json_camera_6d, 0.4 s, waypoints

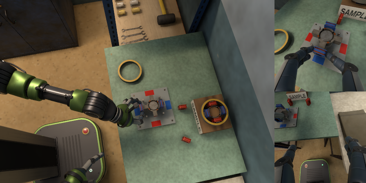R -121 304 799, 62 10 77, 19 94 -28, 126, tips 0 -75 146, 12 74 147, -12 74 147. L 9 75 942, 53 -15 83, 48 86 -16, 33, tips 0 21 145, 12 -24 149, -12 -33 146. Base. Camera 982, 0 -29 -96
{"right": {"position": [-0.121, 0.304, 0.799], "rotation": [0.757, -0.326, -0.567, 0.194, 0.940, -0.282], "gripper": 0.126, "thumb": [0.000, -0.075, 0.146], "index": [0.012, 0.074, 0.147], "middle": [-0.012, 0.074, 0.147]}, "left": {"position": [0.009, 0.075, 0.942], "rotation": [0.698, -0.484, -0.528, 0.481, 0.863, -0.155], "gripper": 0.033, "thumb": [0.000, 0.021, 0.145], "index": [0.012, -0.024, 0.149], "middle": [-0.012, -0.033, 0.146]}, "base": [0.000, 0.000, 0.000]}

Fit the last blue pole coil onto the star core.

{"right": {"position": [-0.121, 0.304, 0.799], "rotation": [0.757, -0.326, -0.567, 0.194, 0.940, -0.282], "gripper": 0.126, "thumb": [0.000, -0.075, 0.146], "index": [0.012, 0.074, 0.147], "middle": [-0.012, 0.074, 0.147]}, "left": {"position": [0.022, 0.073, 0.943], "rotation": [0.698, -0.484, -0.528, 0.481, 0.863, -0.156], "gripper": 0.018, "thumb": [0.000, 0.013, 0.142], "index": [0.012, -0.012, 0.147], "middle": [-0.012, -0.033, 0.146]}, "base": [0.000, 0.000, 0.000]}
